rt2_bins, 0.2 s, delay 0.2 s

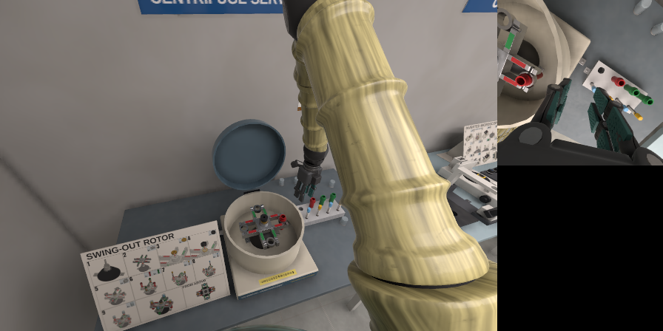R 646 -434 221, 1 2 -100, 25 -97 -1, 42. Base. Camera 132 -26 854, 75 -23 -62, -29 -96 0

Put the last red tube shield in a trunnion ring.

0 142 98 107 129 128 121 159 128 128 128
